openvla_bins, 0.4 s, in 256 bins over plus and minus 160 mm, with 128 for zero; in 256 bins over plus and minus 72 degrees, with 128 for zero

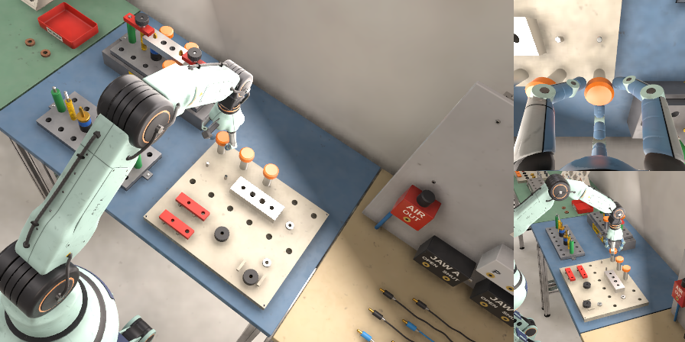R -97 -97 1292, -16 49 86, -42 -82 39, 46, tips 0 -31 146, 26 16 147, -27 16 146. Base. Camera 1149, 16 -49 -86

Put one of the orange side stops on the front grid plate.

128 128 128 128 128 128 48 128 129 128 126 127 128 131 126 128 128 128 128
